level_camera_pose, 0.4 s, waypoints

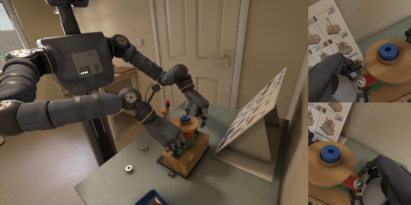R 24 363 397, 17 96 20, 76 0 -65, 27, tips 15 17 124, 16 76 126, 6 43 70, -10 40 61, -22 40 55. L 123 361 513, -17 97 -20, -76 0 65, 29, tips 15 -17 124, 15 -77 126, 7 -44 70, -10 -41 61, -22 -40 55. Camera 483, -6 43 90, 99 13 0
R506591349517596520576500435027t500500500i500500500m500500500r500500500l500500500 L531590378483597480424500565029t500500500i500500500m500500500r500500500l500500500

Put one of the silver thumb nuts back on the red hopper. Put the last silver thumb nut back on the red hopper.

R506589349517596520576500435028t500499500i499500500m500500503r500500503l501498504 L531589378483597480424500565030t500501500m499501503r500501505l500501504
